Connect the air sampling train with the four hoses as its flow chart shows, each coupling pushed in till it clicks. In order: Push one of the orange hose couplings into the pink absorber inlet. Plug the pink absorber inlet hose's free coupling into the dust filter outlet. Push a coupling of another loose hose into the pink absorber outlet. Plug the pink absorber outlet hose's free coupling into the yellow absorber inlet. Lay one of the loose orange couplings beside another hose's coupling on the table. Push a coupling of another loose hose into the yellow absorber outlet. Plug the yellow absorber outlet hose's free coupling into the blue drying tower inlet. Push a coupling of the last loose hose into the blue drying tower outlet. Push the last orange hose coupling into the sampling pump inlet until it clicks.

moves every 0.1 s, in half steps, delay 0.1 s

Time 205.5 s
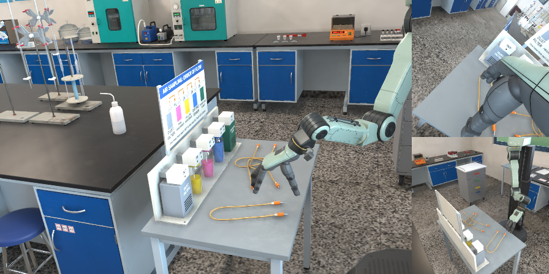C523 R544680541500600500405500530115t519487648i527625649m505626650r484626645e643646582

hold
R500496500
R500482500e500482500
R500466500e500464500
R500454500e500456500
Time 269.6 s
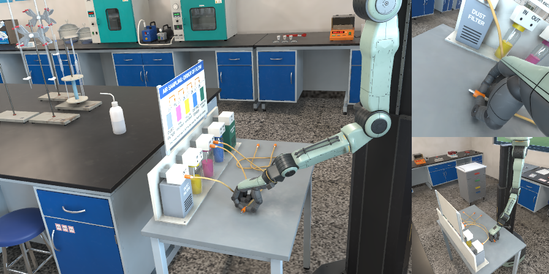C523 R519725581479597491417487554000t523542628i524568631m508552582r487549573e637640579

hold
Rm500501497r500501497
R501488498
R501466498
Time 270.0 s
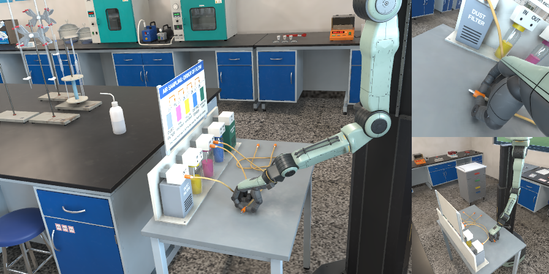C523 R519725581479597491417487554000t523542628i524568631m508552577r487550569e637640580

R500444503500504500500m500501499r500502499
R500426507498512499500
R499422512495522497500
R497424515493530495500
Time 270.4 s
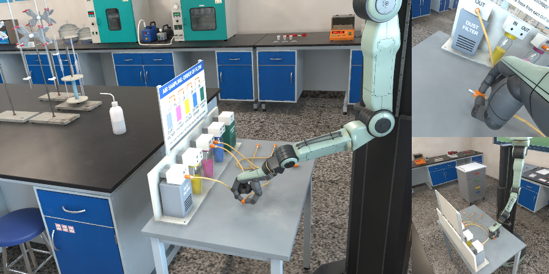C523 R519713581478597491419487558000t523542628i524568631m508554575r487552567e641640580

R494432518493534495500
R492440519495536494500
R489448519496536495500
R487452518495536497500
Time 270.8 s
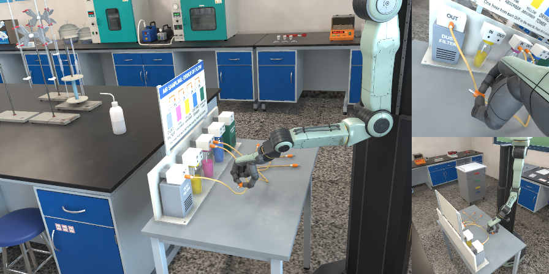C523 R518698585479597492436493576000t523542628i524568631m508554575r487552567e638640580

R487456518495536497500
R487460518496538495500
R486464520498538496500
R483466520497536498500
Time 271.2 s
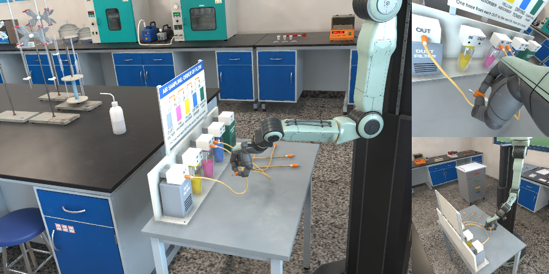C523 R516688589479598494459497591000t523542628i524568631m508554575r487552567e629640579

R481468521497538498500
R478472521498538496500
R474478523498536496500
R470484525497536498500
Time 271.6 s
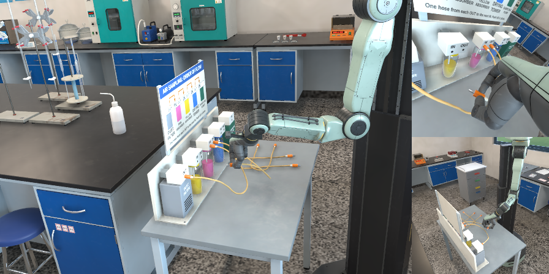C523 R512681594479598497487500599000t523542628i524568631m508554575r487552567e616639577

R461490527498538499500
R454498531498538499500
R447508536497534498500
R442518537497530498500
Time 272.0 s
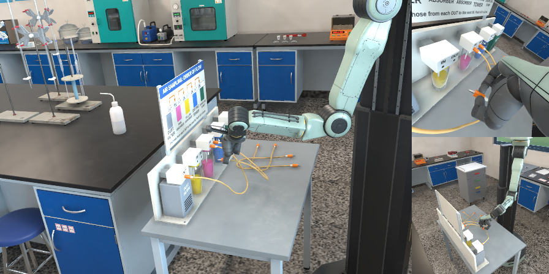C523 R503679600479598501515502599000t523542628i524568631m508554575r487552567e599634576

R443520535498522499500
R449518527498512499500
R459514520
R466508513
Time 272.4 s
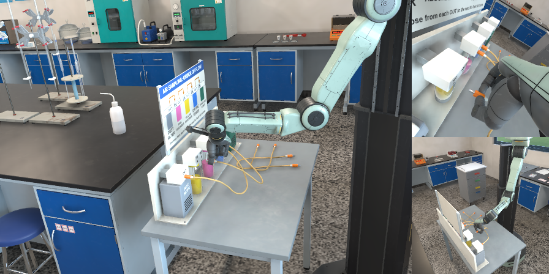C523 R491683608482598502532504595000t523542628i524568631m508554575r487552567e581626578

R480502508502500501500
R493500503
hold
hold
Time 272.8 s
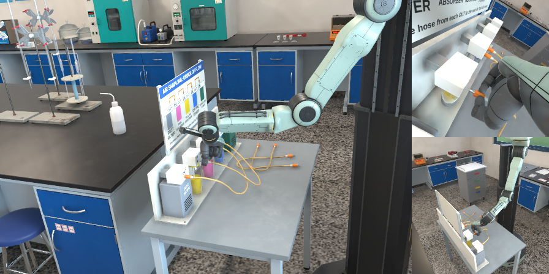C523 R486684610482598503533504594000t523542628i524568631m508554575r487552567e576623578

R494498501500496500500
R489500502500494500500
R488500504
R490500503
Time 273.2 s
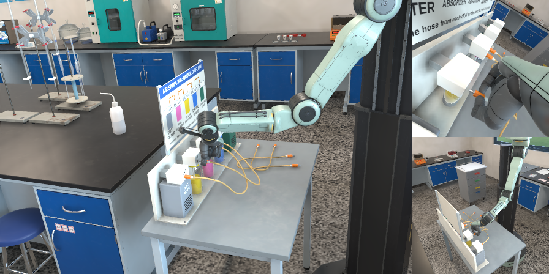C523 R485684610481598502531504595000t523542628i524568631m508554575r487552567e576623579

R492500504
R490500503
R493498503
hold
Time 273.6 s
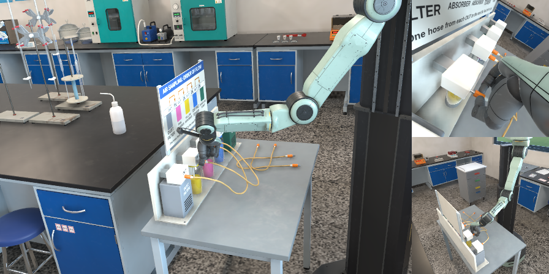C523 R483684610482598502530504595000t523542628i524568631m508554575r487552567e574621579

hold
Rt501521488i505478484
hold
R493500500
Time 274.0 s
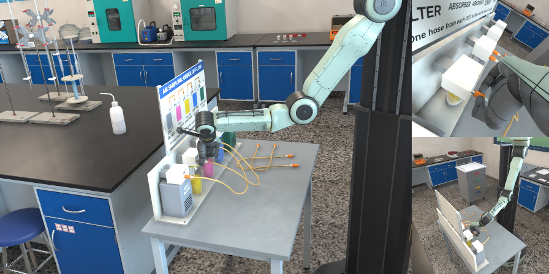C523 R483684611481598502530504595000t523542628i524568631m508554575r487552567e574621579

R488500499500504500500
R484498501497506500500
R479498502490502503500
R479498502485500507500
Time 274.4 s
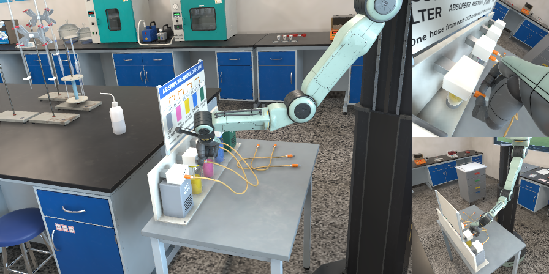C523 R482684611481598502533504594000t521542628i524568631m508554575r487552567e571620579

R477498505480500511500
R477498505477498511500
R478498504479498509500t506521488i505478485
R480498503483498507500
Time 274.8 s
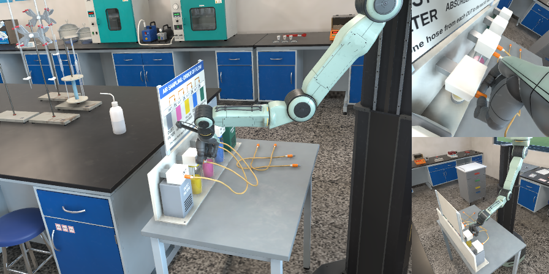C523 R480684611476596489533519593000t519543628i524568631m508554575r487552567e573620583

R489498502
R494498501496498502500
R498500499
R500500500500500500500
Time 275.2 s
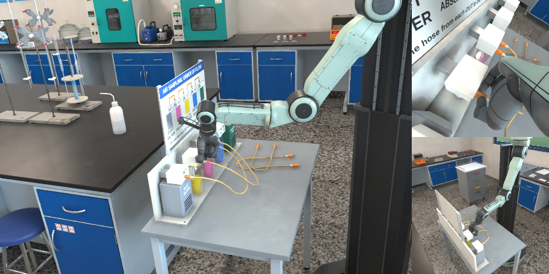C523 R480684611473594481532528591000t519543628i524568631m508554575r487552567e575622584

hold
hold
R497498498500502497500
R492498497500504497500
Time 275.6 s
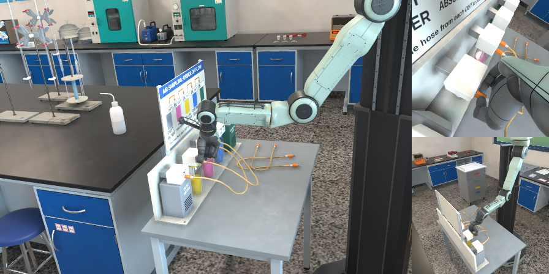C523 R480684611473594481532528591000t520542628i524568631m508554575r487552567e576622584

R487500498505502496500
R478498499512500494500
R473498500517500493500
R470498501523498492500
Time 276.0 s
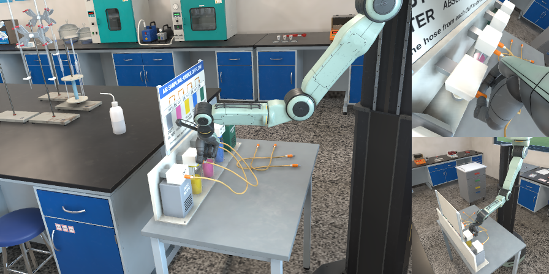C523 R480685611477596487535521591000t519543628i524568631m508554575r487552567e572620583

R473500500523498492500
R476498500521498495500
R486498500512498496500
R494498501
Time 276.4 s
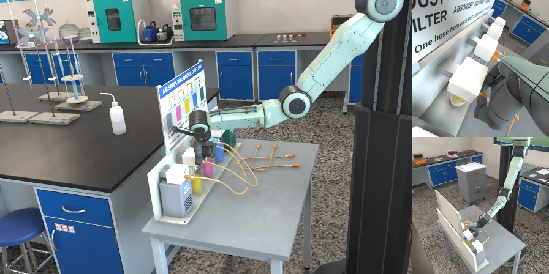C523 R479684611482598502536505593000t519543627i524569631m508554575r487552567e567616580

R499500502
R502498501
R502498501
hold
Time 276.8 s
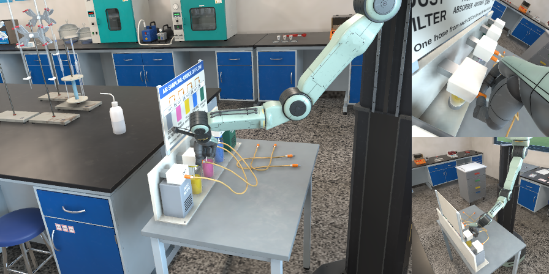C523 R479684611482598503535504593000t520542628i524568631m508554575r487552567e568617579

hold
Rt502511494i502488493
Rt500501500i500499500
Rt500499500i500501500
hold
R500502500t500500499i500501499
Rt501499500
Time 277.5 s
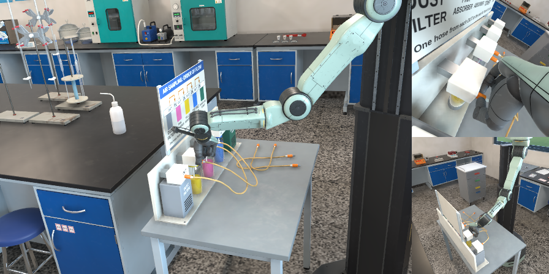C523 R479684612482598503535504594003t520540628i524570631m508554575r487552567e568617579

Rt501495500i500505500m500500501r500500501
Rt502491500i499510499m500499506r500498505
Rt502492501i499508500m500498509r500499506
Rt501497501i499504500m500498509r500499506
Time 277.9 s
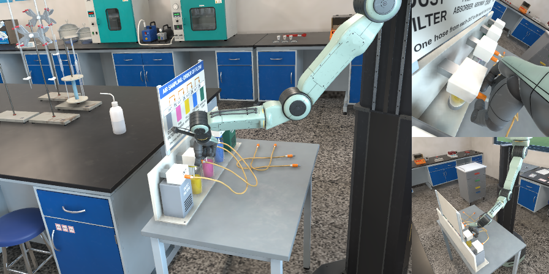C523 R479684612482598503535504594013t521533628i524577630m508553579r487551571e568617579

Rt501501500m500500507r500499506
Rt500502500m500501505r500498505
Rr500498504
hold
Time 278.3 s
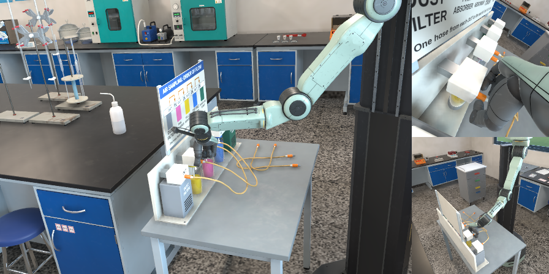C523 R479684612482598503535504594014t522533629i523579631m508552589r487549578e568617579

hold
R507480497
R512458496
R520450497497492498500
R527454497493482495500
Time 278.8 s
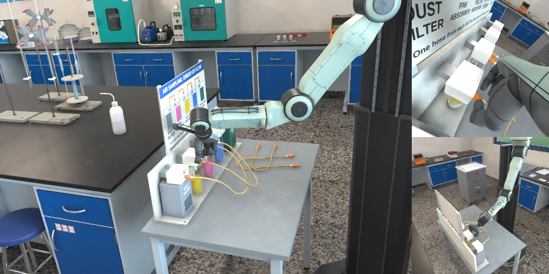C523 R481680611482598503535504594014t522533629i523579631m508553589r487548579e570619579

R528460498492474494500
R529468501490468493500
R528478502489466492500
R528486502489466492500
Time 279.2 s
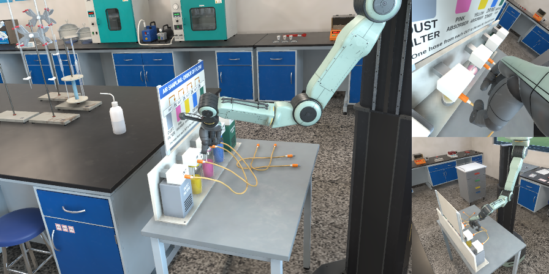C523 R487671610486599494517509598014t522533629i523579631m508553589r487548579e579625581

R527490500490466493500
R527494497490466493500
R525500496489464495500
R522502496491464496500
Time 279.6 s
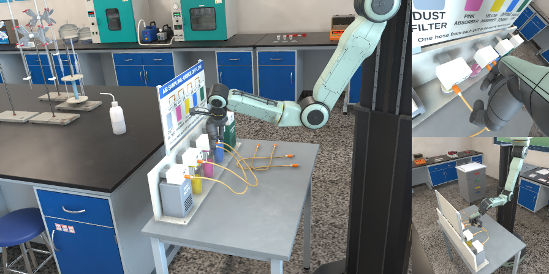C523 R493668610495598483491516598014t522533629i523579631m508553589r487548579e586629583

R522506493491466496500
R521508491490466497500
R521510491490466497500
R523510489491466499500
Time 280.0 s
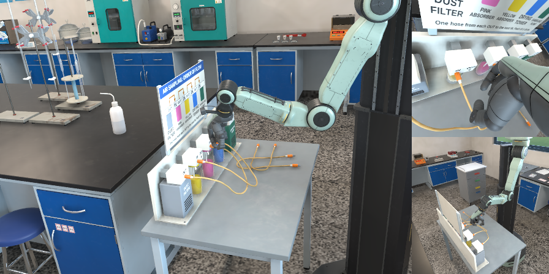C523 R498669608504597475466524591014t522533629i523579631m508553589r487548579e592632585

R523512489491464499500
R523512489491464499500
R523514489491466499500
R524514487493466500500
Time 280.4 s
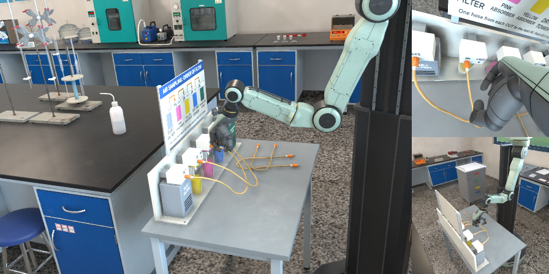C523 R504672606513595471443531576014t522533629i523579631m508553589r487548579e598634586

R526516487492464501500
R526514487492464501500
R526514487492466501500
R525516486492466501500
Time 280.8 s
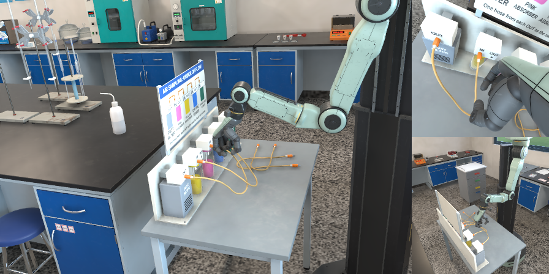C523 R510675603521593471424534555014t522533629i523579631m508553589r487548579e604636586

R526518487492464501500
R526518487490464503500
R528516485492466504500
R530516485492466504500
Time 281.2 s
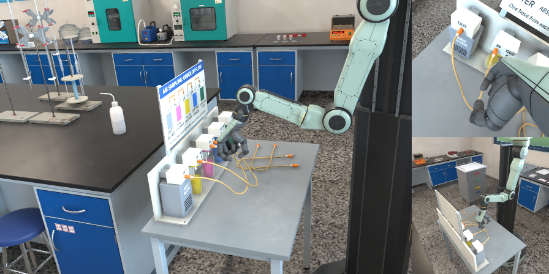C523 R516679600527592471411536530014t522533629i523579631m508553589r487548579e609637587

R529516484492466504500
R529516484492466504500
R530518485491464506500
R530518485491464506500
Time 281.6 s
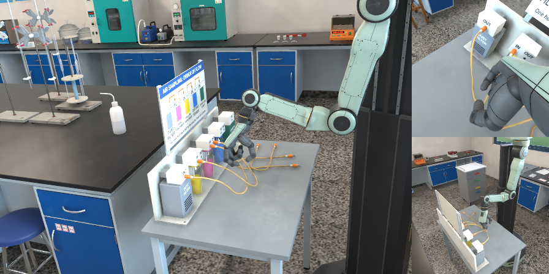C523 R523682596531591474406533503014t522533629i523579631m508553589r487548579e613638586

R530518485491466506500
R530516485493466507500
R533516484493466507500
R532518486490468507500
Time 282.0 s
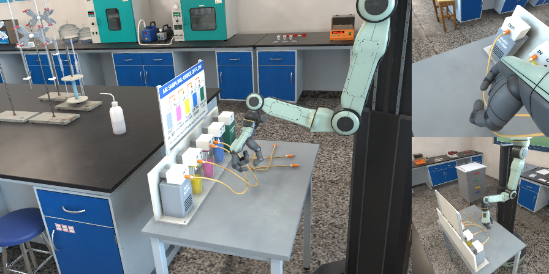C523 R530686593533592477407527475014t522533629i523579631m508553589r487548579e617638586

R529516486491470506500
R525514489493474507500
R520512489494480505500
R516508492495484504500
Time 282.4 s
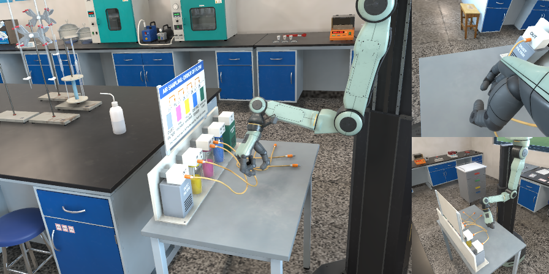C523 R536690590533592479414520453014t522533629i523579631m508553589r487548579e619639585

hold
R503500500500498500500
R500500500
hold
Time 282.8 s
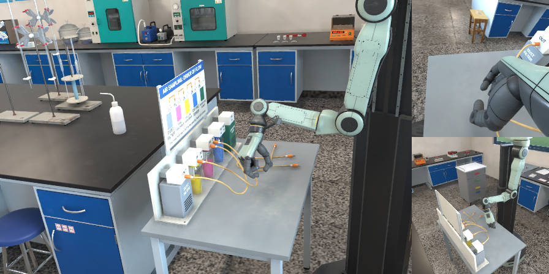C523 R538691589533592480418517446014t522533629i523579631m508553589r487548579e620639585

hold
B500500497
B501500491
B502500485
B502500479
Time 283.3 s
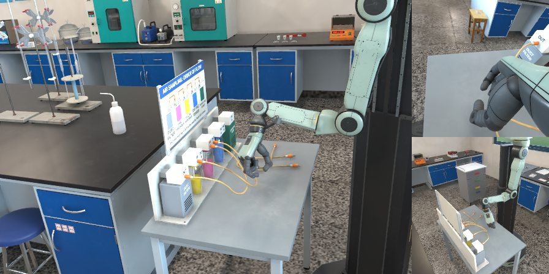C523 R538691590533592480417517447014t522533629i523579631m508553589r487548579e620639585

B502500473
B503500468
R500500503 B504500463
B505500457
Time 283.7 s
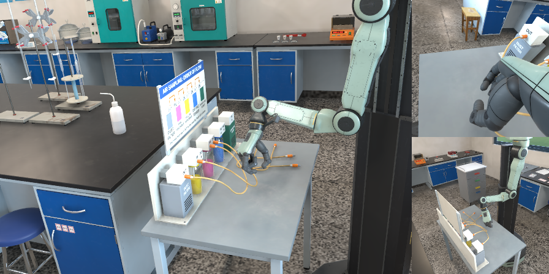C523 R538691598531592477413517454014t522533629i523579631m508553589r487548579e618639587

B505500453
B505500449
B505500445
B506500442
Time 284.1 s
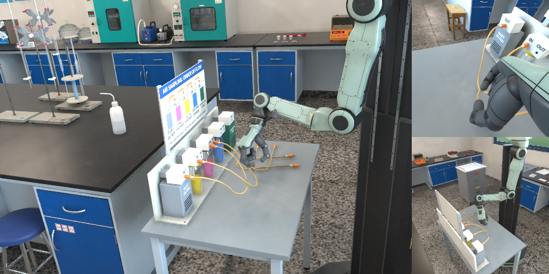C523 R538691613527592473407517467014t522533629i523579631m508553589r487548579e616639590

B506500439
R500500500 B506500436
B507500434
B507500433
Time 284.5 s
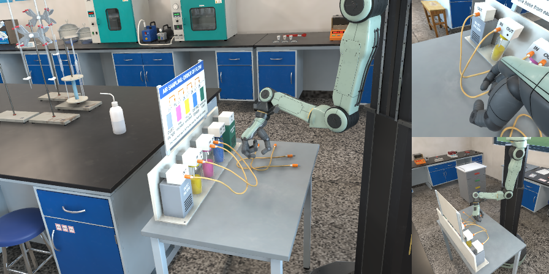C523 R541691631522592468403517485014t522533629i523579631m508553589r487548579e614639594

B507500432
B507500432
B507500432
B507500432
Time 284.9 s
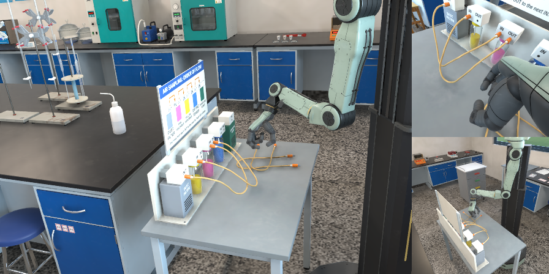C523 R549691651514592464402517505014t522533629i523579631m508553589r487548579e612639599

B507500434
B507500436
B506500438
B506500441
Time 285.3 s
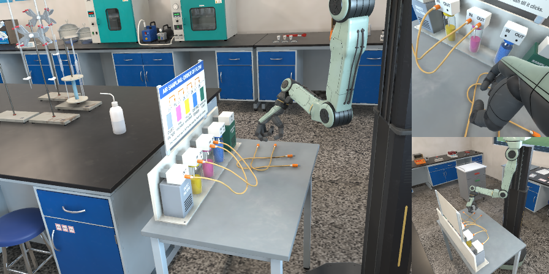C523 R561691668507592462405517525014t522533629i523579631m508553589r487548579e612639604

B506500445
B505500449
B505500452
B505500457
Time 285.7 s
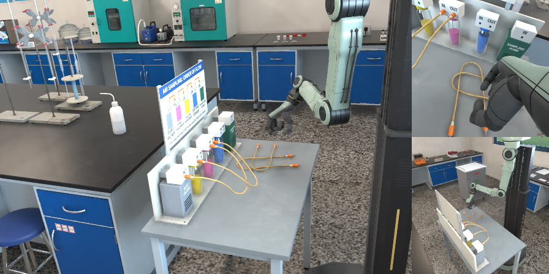C523 R573691680500592461411517541014t522533629i523579631m508553589r487548579e613639608

B504500463
R498500499 B503500468
B503500473
B502500479
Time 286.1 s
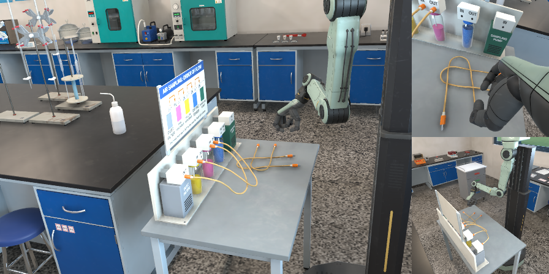C523 R583691687496592462416517552014t522533629i523579631m508553589r487548579e613639611

B502500485
R498500499 B501500492
hold
hold
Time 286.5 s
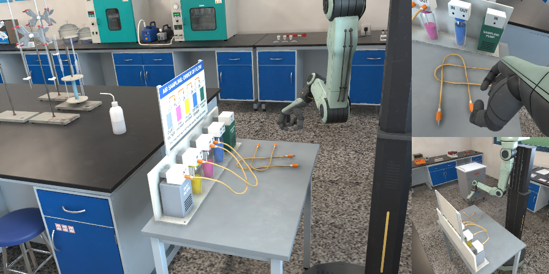C523 R587691689494592462419517556014t522533629i523579631m508553589r487548579e614639612

R500500503 B500500500
R494506518504496501500
R489514539512490501500
R485520556516486502500
